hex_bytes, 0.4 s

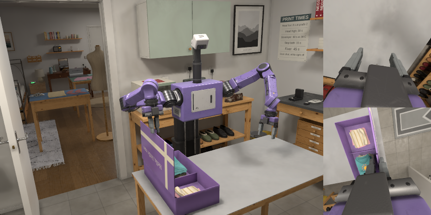R -53 440 1151, 7 97 -23, -92 -3 -40, 16. L 632 625 1472, -14 98 -10, -57 0 82, 80. Base. Camera 786, -1 27 96, 100 5 0

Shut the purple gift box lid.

7F861B82768280A7A6D46800800800800800800267800800800
